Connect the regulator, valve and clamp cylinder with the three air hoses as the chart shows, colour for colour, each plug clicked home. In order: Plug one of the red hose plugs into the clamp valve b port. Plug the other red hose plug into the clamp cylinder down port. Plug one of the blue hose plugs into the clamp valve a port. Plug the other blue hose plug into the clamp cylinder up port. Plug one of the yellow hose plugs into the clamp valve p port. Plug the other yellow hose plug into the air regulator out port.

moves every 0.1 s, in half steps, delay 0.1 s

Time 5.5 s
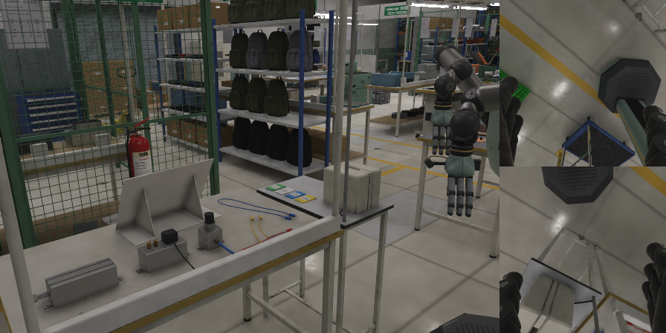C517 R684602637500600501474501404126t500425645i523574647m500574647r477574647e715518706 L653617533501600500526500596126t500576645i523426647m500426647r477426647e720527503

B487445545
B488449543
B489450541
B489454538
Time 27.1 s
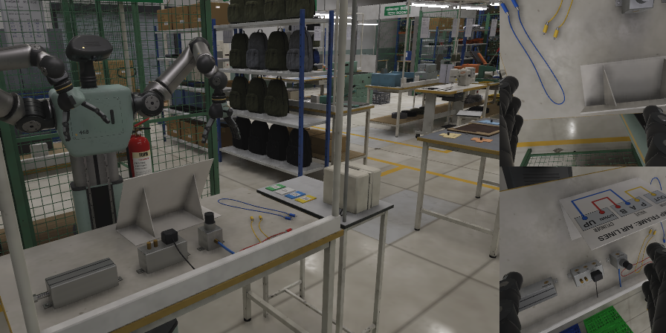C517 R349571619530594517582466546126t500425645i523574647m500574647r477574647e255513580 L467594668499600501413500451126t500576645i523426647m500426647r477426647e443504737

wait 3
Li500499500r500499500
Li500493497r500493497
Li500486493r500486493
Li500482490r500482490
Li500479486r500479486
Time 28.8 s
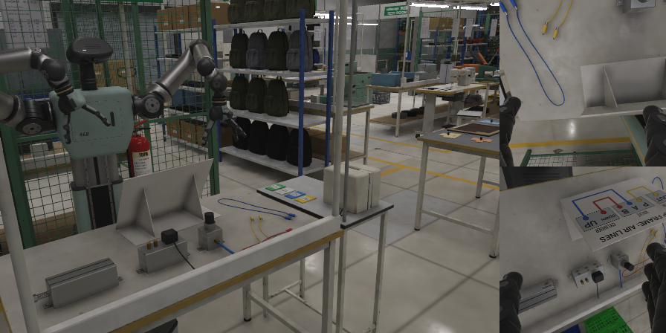C517 R349575619530594517582466546126t500425645i523574647m500574647r477574647e255516580 L467598668499600500413500451126t500576645i523398629m500426647r477398629e443508737

R498540501e500542500 L498538501e499542498
R497526503e498532501 L498526501e499530498
hold
R496500501
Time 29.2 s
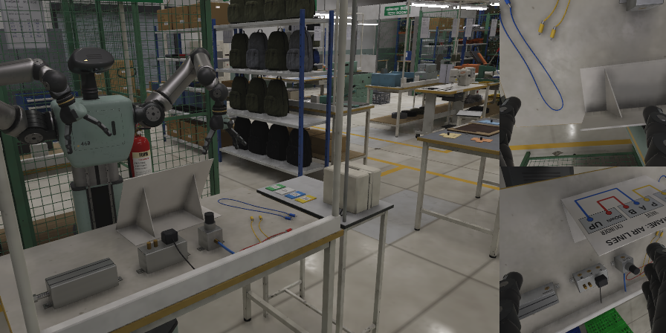C517 R349583619530594517582466546126t500425645i523574647m500574647r477574647e255525580 L467606668499600501413500452126t500576645i523398629m500426647r477398629e443516737

hold
hold
R498500501
L500500503498496501500t500498500m500503500
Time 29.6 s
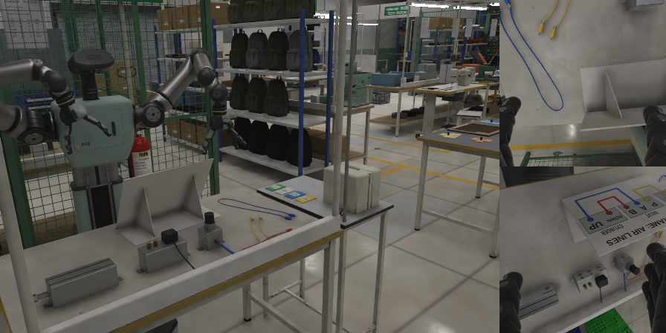C517 R349583619530594517582466546126t500425645i523574647m500574647r477574647e254525580 L467606668499600501413500451126t500576645i523398629m500426647r477398629e443516737

L504504505497486505500t500494500m500506500
L508510506494472508500t500491500m500509500
L515518511488454513500t500489500m500510500
L520526512484440518500t500490500m500511500
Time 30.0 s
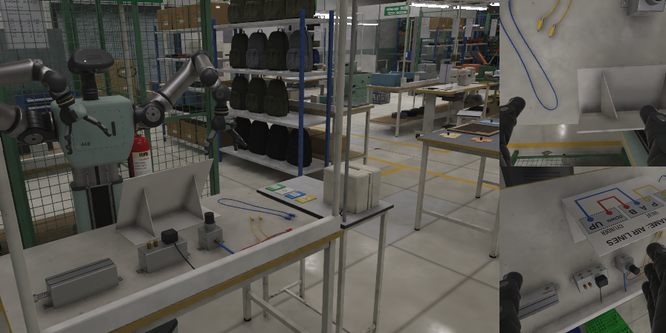C517 R349583619530594517582466546126t500425645i523574647m500574647r477574647e255525580 L468608668496600498419496442121t500570645i523398629m500432647r477398629e444519739

L522534508485432523500t500492500m500511500
L518542500488430526500t500493500m500511500
L512550493492432531500t500494500m500511500
L506552482493436532500t500494499m500511499
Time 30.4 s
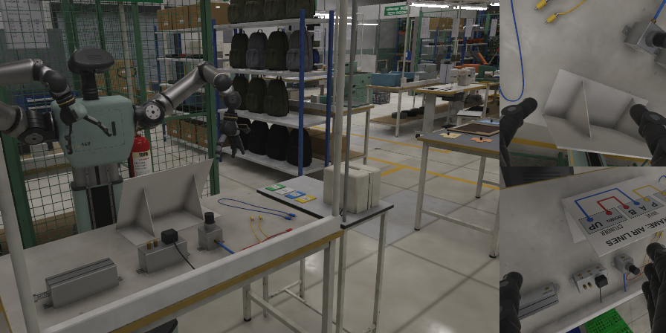C517 R349583619530594517582466546126t500425645i523574647m500574647r477574647e255525580 L473615669484597482458477412098t500560646i523398629m500445647r477398629e449533748

L500556472497438534500t500493499m500511495
L494556465501444536500t500492499m500512491
L489556462504450536500t500492499m500511487
L484552456507454533500t500491498m500511488
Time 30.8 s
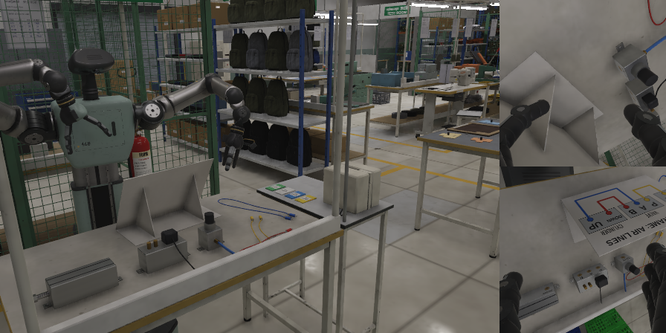C517 R349583619530594517582466546126t500425645i523574647m500574647r477574647e254525580 L474627663471591469509471405076t500553645i523398629m500459643r477398629e456547749

L480548451511460532500t500491495m500510492
L478542446513464531500t500490492m500510496
L475538445515466527500t500490489m500509499
L475536445518468524500t500490488m500505500
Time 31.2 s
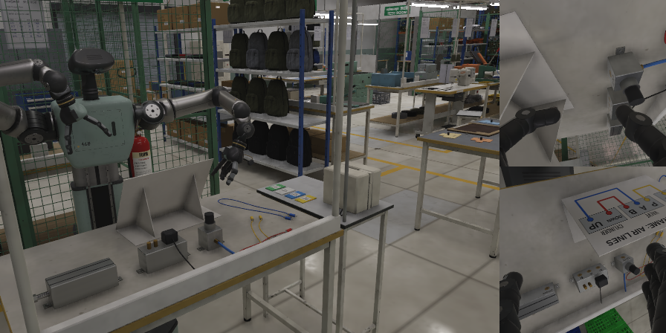C517 R349583619530594517582466546126t500425645i523574647m500574647r477574647e254525580 L470638652459584465545485412053t500543641i523398629m500472631r477398629e464563743

L474532444522470523500t500490491m500504500e528612434
L472530442524472522500t500492495e524598423
L474522441526474515500t500493499e518556425
L475520445529474512500t500494500e516524426
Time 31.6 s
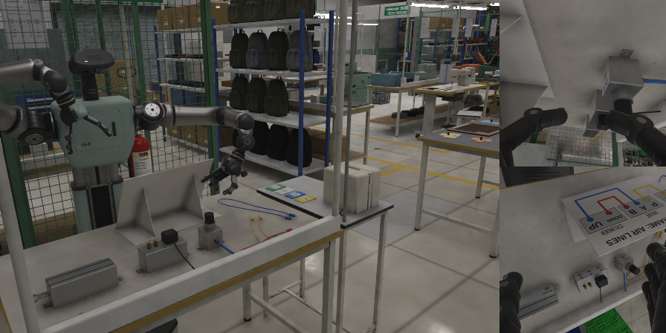C517 R349583619530594517582466546126t500425645i523574647m500574647r477574647e255525580 L465646640452581467565508424035t500530629i523398629m500478631r477398629e469584730

L479512444529472510500e516504426
L482510444531472506500t500495499i500501501m500505498r500501501e515488422
L491506442534468500500t500499500i500500499m500501500r500500499e515472415
L501498442539464493500t500501500m500501500e511458404
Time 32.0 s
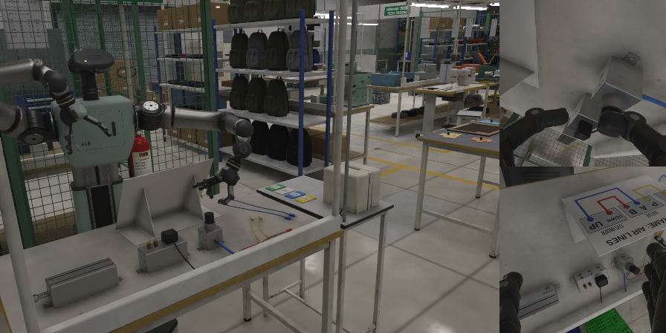C517 R349583619530594517582466546126t500425645i523574647m500574647r477574647e254525580 L461650627451584476577529443028t500525629i523398629m500479630r477398629e473586714

L511488444541460487500t500499500i500499499m500498501r500499499e504442402
L526476450537456479500e496428412
L538464458533452475500t500498500e491422421
L546460471528450474500m500499500e486426433
